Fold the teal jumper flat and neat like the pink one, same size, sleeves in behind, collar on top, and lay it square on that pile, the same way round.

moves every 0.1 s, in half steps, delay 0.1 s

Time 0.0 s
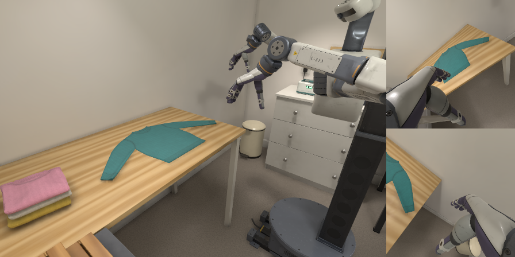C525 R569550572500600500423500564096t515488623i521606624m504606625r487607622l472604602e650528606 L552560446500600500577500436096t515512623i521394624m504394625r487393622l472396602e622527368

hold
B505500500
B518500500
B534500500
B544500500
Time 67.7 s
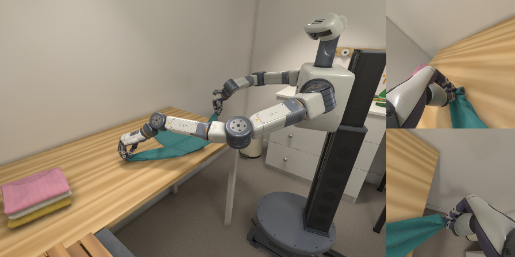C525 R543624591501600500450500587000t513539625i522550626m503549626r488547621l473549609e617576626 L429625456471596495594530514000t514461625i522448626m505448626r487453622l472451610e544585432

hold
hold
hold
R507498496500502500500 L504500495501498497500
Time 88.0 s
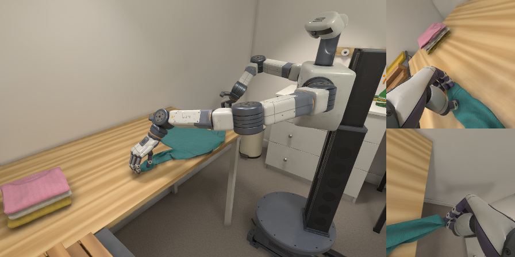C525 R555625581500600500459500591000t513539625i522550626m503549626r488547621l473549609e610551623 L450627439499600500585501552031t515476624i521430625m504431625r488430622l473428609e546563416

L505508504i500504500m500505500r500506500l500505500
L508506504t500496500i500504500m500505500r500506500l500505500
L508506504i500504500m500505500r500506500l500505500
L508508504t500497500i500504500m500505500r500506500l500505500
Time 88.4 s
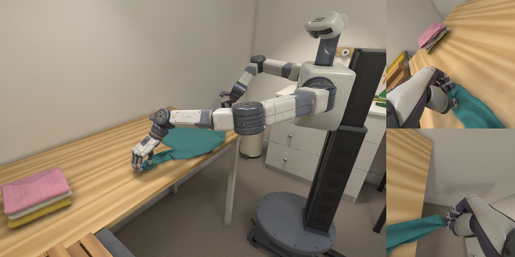C525 R555625581500600500459500591000t513539625i522550626m503549626r488547621l473549609e610551623 L451627439499600500585501552019t515470624i521435625m504437625r488438622l473435609e546563415

L508508504t500497500i500504500m500505500r500506500l500505500
L508508504t500497500i500504500m500505500r500506500l500505500
Lt500497500i500504500m500505500r500506499l500505500
Lt500497501i500505500m500505500r500506499l500505500
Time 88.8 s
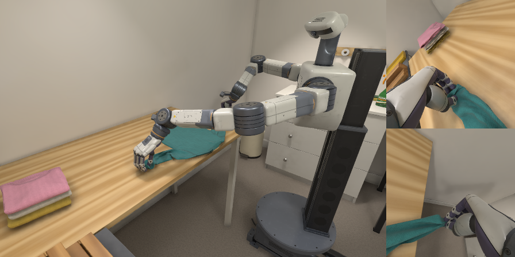C525 R555625581500600500459500591000t513539625i522550626m503549626r488547621l473549609e610551623 L453627440499600500585501552010t515466624i521439625m504443625r488446622l472441609e547563414

Lt500497501m500505500r500506500l500505500
Lt500496500i500505500m500506500l500505500
L500508500t500494499i500505500m500506499r500504500l500505500
Lt500493499i500505500m500507499l500505500
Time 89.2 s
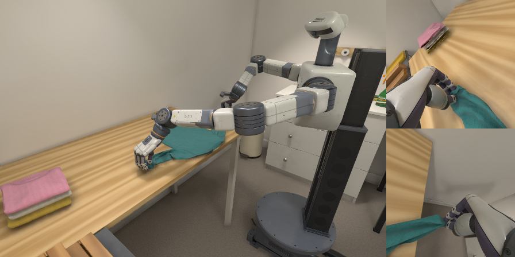C525 R555625581500600500459500591000t513539625i522550626m503549626r488547621l473549609e610551623 L453627440499600500585501552003t515465625i521445625m504448626r488452622l472448609e547563414

Lt500496500i500505500
L502508499t500498499i500506499m500503498
Li500507498m501502498
Lt501487496i499505498m501506497
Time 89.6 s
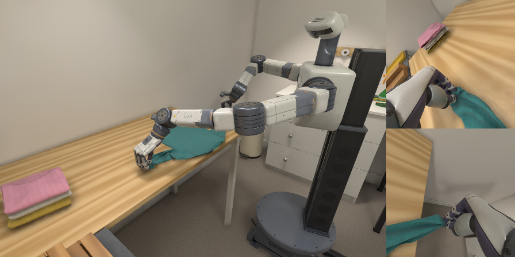C525 R555625581500600500459500591000t513539625i522550626m503549626r488547621l473549609e610551623 L453627440499600500585501552002t515465625i522449626m504449626r488453622l472451609e547563414

Lt503474491i498510495m501510496
Lt505463483i498516492m501513494
L497506502t505461481i499519491m502514493
L488500508499504498500i499519491
L479494516501510497500
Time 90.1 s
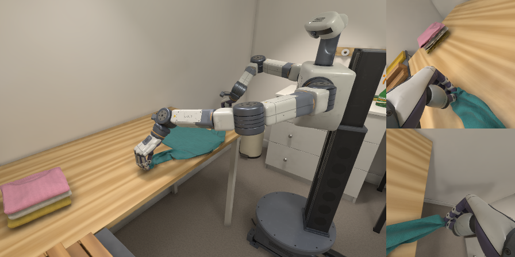C525 R555625581500600500459500591000t513539625i522550626m503549626r488547621l473549609e610551623 L452626441500600500586500552000t514462625i520448626m501451626r488454622l472451609e546563415

L472488526502514499500m504512493
L469480533500514500500
L467474541500516500500
L470470542500516500500
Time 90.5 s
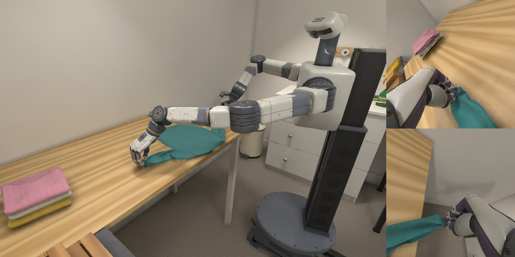C525 R554625581500600500459500591000t513539625i522550626m503549626r488547621l473549609e610551623 L446623447501600500590499543000t515461625i521448626m501451626r488454622l472451609e543562423

L479470538500514500500
L490464533498512501500
L500458526
L508450523501504502500
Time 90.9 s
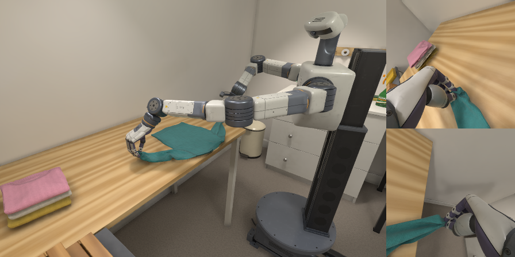C525 R554625581500600500459500591000t513539625i522550626m503549626r488547621l473549609e610551623 L442616455501600500594499534000t515461625i521448626m502451626r488454622l472451609e541560428

L512446521500504500500
Re499500498 L510442519500504500500e501468494
L512444521
L516446521500502500500
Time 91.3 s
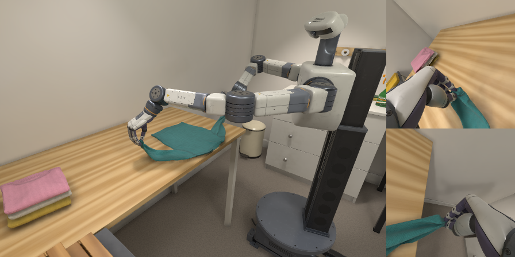C525 R554625581500600500459500591000t513539625i522550626m503549626r488547621l473549609e610551623 L445604459500600500595500531000t515461625i521448626m502451626r488454622l472451609e541554426

L518450524500504500500
L519452526502504499500
L522454526502504499500
L524456529500504500500
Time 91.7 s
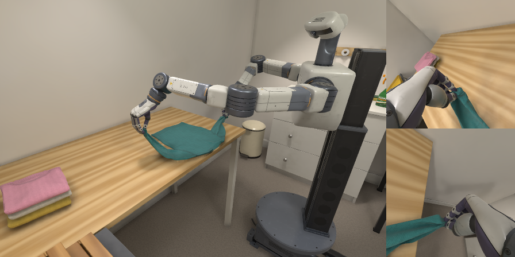C525 R554625581500600500459500591000t513539625i522550626m503549626r488547621l473549609e610551623 L449593465500600500596499529000t515461625i521448626m502451626r488454622l472451609e542550425

L527458533
L528460534500504500500
L530462535e503476501
L530468535499504498500
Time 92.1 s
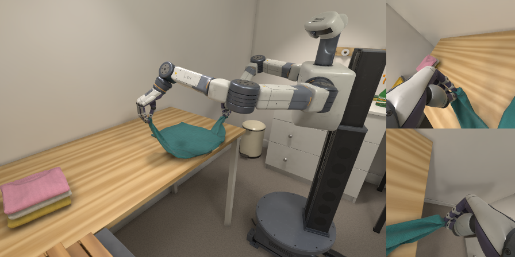C525 R554625581500600500459500591000t513539625i522550626m503549626r488547621l473549609e610551623 L455584472500600500596500526000t515461625i521447626m502451626r488454622l472451609e543545425

L532472537499504498500
L533476538
L534478540502502499500
L535480542502504499500
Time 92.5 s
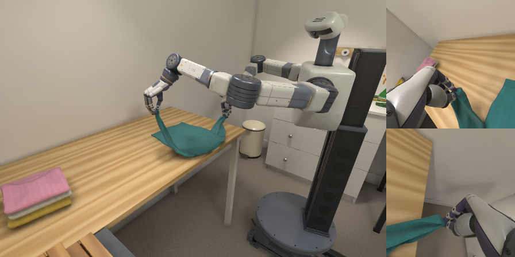C525 R554625581500600500459500591000t513539625i522550626m503549626r488547621l473549609e610551623 L462578480500600500597500525000t515461625i521447626m502451626r488454622l472451609e543543426

L535480542500504500500
L536482543
L537486545500504500500e499484513
L537490545
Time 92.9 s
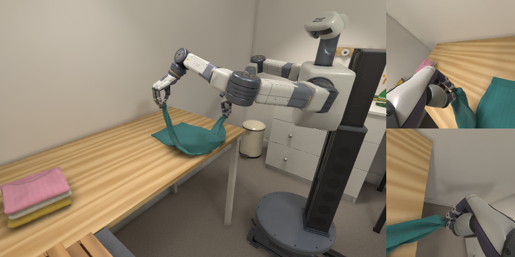C525 R554625581500600500459500591000t513539625i522550626m503549626r488547621l473549609e610551623 L469574489500600500597500522000t515461625i521447626m502451626r488454622l472451609e542540428

L538492542
L536494543500504500500
L536498543500506500500
L536504543499506498500
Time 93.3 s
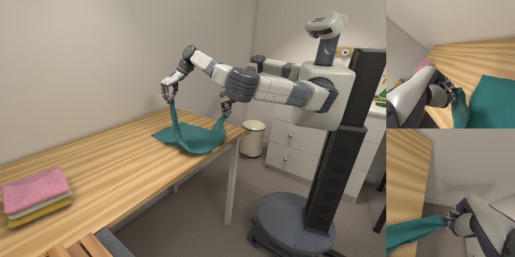C525 R554625581500600500459500591000t513539625i522550626m503549626r488547621l473549609e610551623 L477573499500600500598500519000t515461625i521447626m502451626r488454622l472451609e542539431

L537508545501506497500
L537512545502506499500e496496519
L538516542500506500500
L538516542500506500500
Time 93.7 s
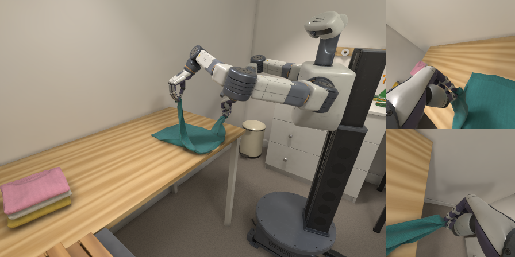C525 R554625581500600500459500591000t513539625i522550626m503549626r488547621l473549609e610551623 L485575508500600500599500515000t515461625i521447626m502451626r488454622l472451609e541539435

L536518543500506500500
L535520542500506500500
L534522540500506500500
L533524538500506500500
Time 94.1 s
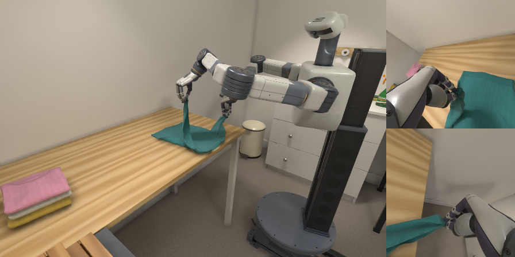C525 R554625581500600500459500591000t513539625i522550626m503549626r488547621l473549609e610551623 L493579517500600500599500511000t515461625i522447626m502451626r488454622l472451609e540540440

L530526535500506500500e497502521
L530532535500508500500
L529534533502508499500
L527538530501508497500
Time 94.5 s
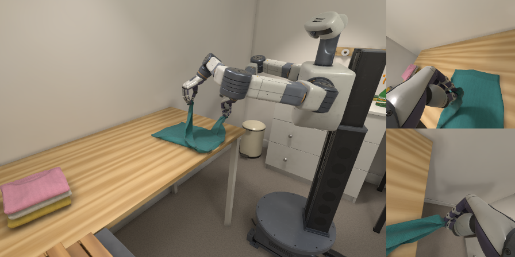C525 R554625581500600500459500591000t513539625i522550626m503549626r488547621l473549609e610551623 L500585525500600500600500506000t515461625i522447626m502451626r488454622l472451609e539542445

L523538528500506500500
L519534526500506500500
L517526518
L509516511500502500500
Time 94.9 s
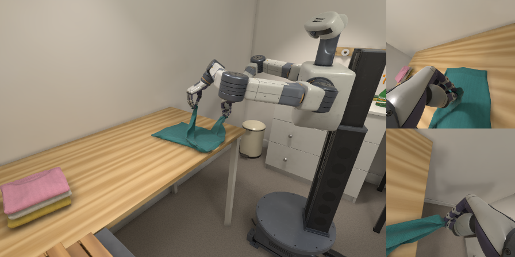C525 R554625581500600500459500591000t513539625i522550626m503549626r488547621l473549609e610551623 L505593531501600500600499501000t515461625i522447626m502451626r488454622l472451609e538546448

L505508504500502500500
hold
hold
hold
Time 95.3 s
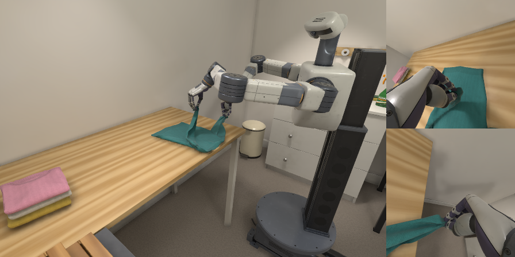C525 R554625581500600500459500591000t513539625i522550626m503549626r488547621l473549609e610551623 L506594532501600500600499500000t515461625i522447626m502451626r488454622l472451609e538546448

L493504500500506500500
L486510500500514500500
L480516499500520500500
L477520498501526502500
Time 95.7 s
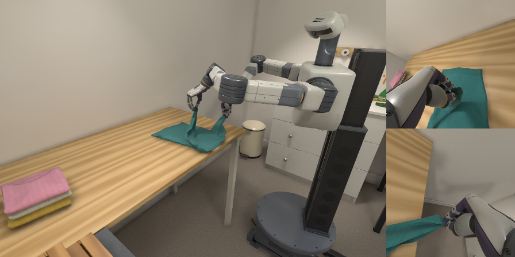C525 R554625581500600500459500591000t513539625i522550626m503549626r488547621l473549609e610551623 L503596532501600500600499491000t515461625i522447626m502451626r488454622l472451609e538548446

L474524500501530502500
L472526502500534500500e501510480
L469528501500534500500
L469528504501534502500
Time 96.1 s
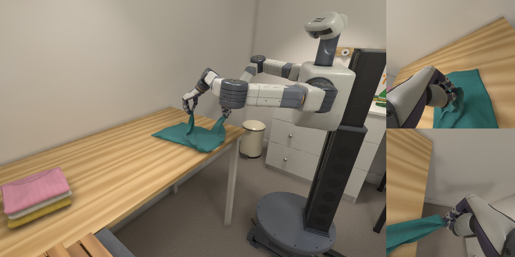C525 R554625581500600500459500591000t513539625i522550626m503549626r488547621l473549609e610551623 L497602532500600500595500467000t516461625i522447626m502451626r488454622l472451609e538551442

L470532505501532502500
L470534505500532500500
L470534505500532500500
L469534508501532502500
